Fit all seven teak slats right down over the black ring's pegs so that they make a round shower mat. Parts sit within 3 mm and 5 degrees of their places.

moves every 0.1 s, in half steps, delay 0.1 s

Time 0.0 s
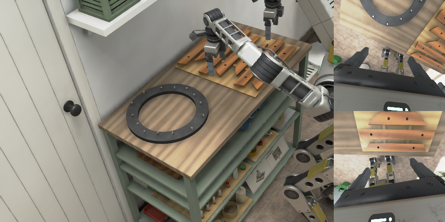C543 R581774659500600500543500590110e643732694 L516763594500600500543500590110e554723534

hold
B500500503
B500500509
B500500518
B500500528
R499500499 L500500497 B500500537
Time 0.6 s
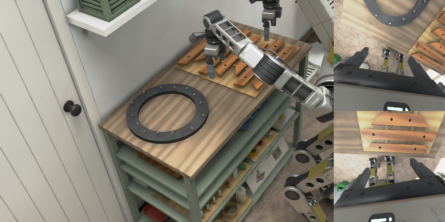C543 R578774657500600500539500592110e640732694 L516763589500600500539500592110e555723532

B500500545
B500500552
B500500559
B500500565
R499500498 L499500498 B500500570
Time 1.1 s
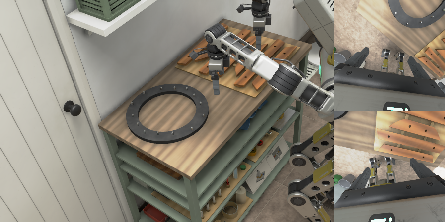C543 R564774643500600500521500598110e619732692 L516763565500600500521500598110e565723517

B500500574
B500500578
B500500580
L502500499 B500500581
B500500581
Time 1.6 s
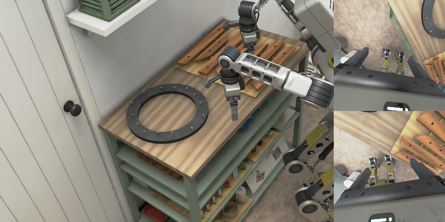C543 R549774618500600500492500600110e588732681 L525763529500600500492500600110e585723497

B500500580
B500500578
B500500574
B500500570
B500500565
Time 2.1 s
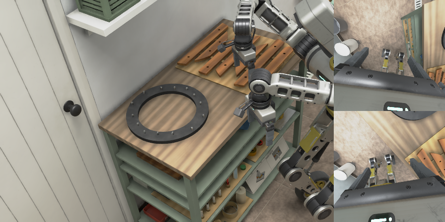C543 R542774589500600500463500593110e561732660 L545763497500600500463500593110e612723484

B500500559
B500500552
L498500502 B500500545
R500500502 B500500536
B500500527
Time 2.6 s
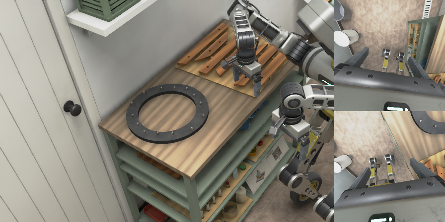C543 R542774568500600500445500584110e545732641 L564763479500600500445500584110e633723480

B500500519
B500500510
R499500502 L498500501 B504500503
B515500499
B530500499
